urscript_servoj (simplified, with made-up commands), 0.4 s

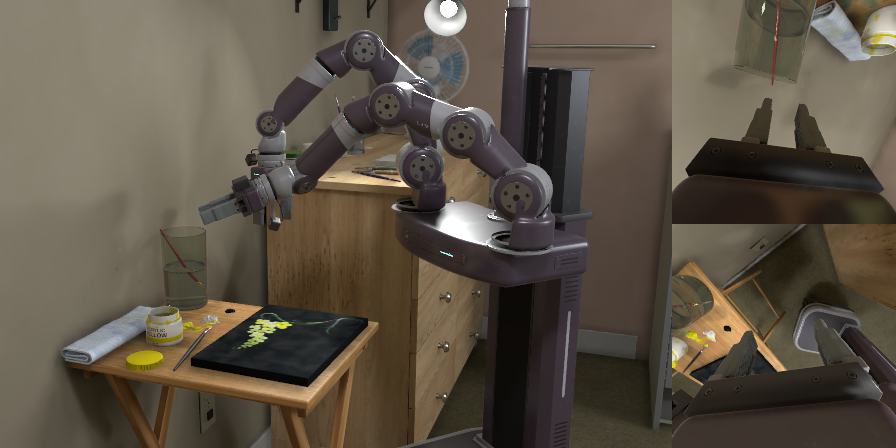R joints 24 6 29 100 4 45 -141, 387 -324 859, 2 5 -100, -92 -40 -4, 81. L joints -50 45 14 75 -117 39 141, 576 -234 903, 91 -22 -34, 21 98 -6, 34. Torso joints 559. Camera 1033 1349 1278, -43 -87 -24, -90 44 0
right: servoj([0.4218, 0.1062, 0.5111, 1.7380, 0.0752, 0.7897, -2.4531])
right: rq_move(36)
left: servoj([-0.8744, 0.7909, 0.2514, 1.3031, -2.0445, 0.6807, 2.4686])
left: rq_move(163)
set_torso([0.559])

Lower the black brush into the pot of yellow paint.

right: servoj([0.2287, 0.2479, 0.4999, 1.6113, 0.2284, 0.7551, -2.1610])
right: rq_move(208)
left: servoj([-0.8066, 0.5900, 0.4405, 1.5368, -2.1732, 0.8304, 2.7163])
